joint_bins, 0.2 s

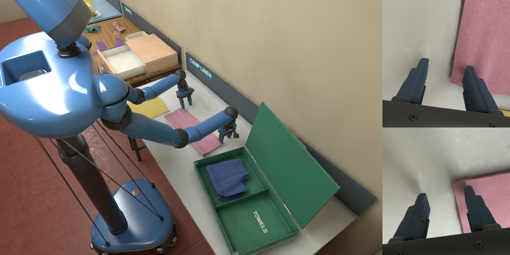R joints 1 36 61 8 -97 -92, 640 -199 34, -1 14 -99, -100 -2 0, 50. L joints 4 32 67 14 -100 90, 621 195 35, 0 -25 -97, -100 -2 0, 50. Torso joints 663. Base. Camera -39 -937 1111, 37 61 -70, 83 -55 -4

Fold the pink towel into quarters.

128 128 129 128 127 128 136 128 128 128 128 128 128 135 128 128 128 128
